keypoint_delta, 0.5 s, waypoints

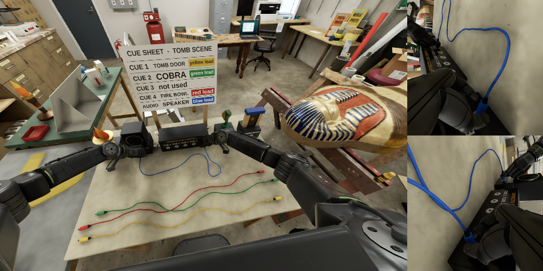R 2 644 481, -6 83 55, -98 6 -20, 2, tips 14 29 104, 14 50 106, 6 37 59, -8 34 51, -18 34 46. L -345 639 407, -23 83 51, -97 -19 -13, 15, tips 13 -20 104, 12 -59 105, 6 -37 60, -8 -35 54, -19 -34 48. Base. Camera 683, 0 76 65, 100 0 0

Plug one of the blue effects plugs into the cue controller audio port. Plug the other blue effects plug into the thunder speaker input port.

R499502503498499500507499502t501518493i503480491m500500499r500500500l500500499 L503492479498474534489473535t500500500i500500500m500501503r500500501l501501502 B500500500
